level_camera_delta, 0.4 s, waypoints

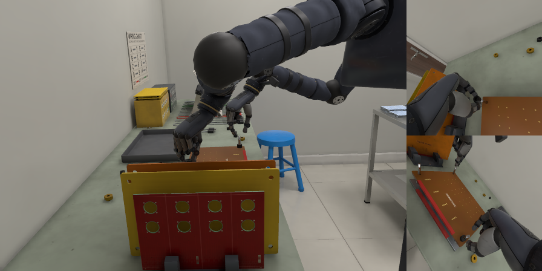R 110 321 1107, 0 100 0, -94 0 -35, 15, tips 15 26 125, 15 68 126, 7 44 72, -10 41 65, -22 39 59. L -55 318 837, 0 100 0, 89 0 45, 3, tips 16 -35 124, 16 -61 126, 6 -45 63, -10 -43 56, -22 -41 51. Base. Camera 448, -1 29 96, 100 5 0

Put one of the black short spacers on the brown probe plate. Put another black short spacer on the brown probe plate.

R500500500500500500499t500501500i500500500m500500503r500500501l501500501 L499508498500500501497t502483494i503516495m500500500r500500500l501501500 B500500500
